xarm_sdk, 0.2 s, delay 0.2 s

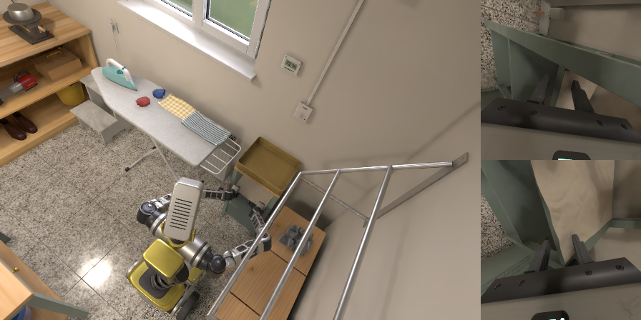R 656 -220 534, 73 0 -69, 69 -1 73, 43. L 659 -8 534, 73 -1 -68, 68 -1 73, 43. Base. Camera -264 -289 2195, 56 20 -80, 54 -82 18
right.set_servo_cartesian([655.8, -220.2, 533.7, 133.3, -0.1, 89.6])
right.set_gripper_position(330)
left.set_servo_cartesian([659.3, -8.0, 533.6, 133.1, 0.0, 89.6])
left.set_gripper_position(330)
base.move(0.0, 0.0, 0.0)

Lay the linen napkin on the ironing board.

right.set_servo_cartesian([649.7, -220.8, 534.0, 133.7, -0.1, 89.9])
right.set_gripper_position(247)
left.set_servo_cartesian([652.3, -7.1, 534.0, 133.5, 0.0, 89.6])
left.set_gripper_position(245)
base.move(-0.2, 0.0, 0.0)
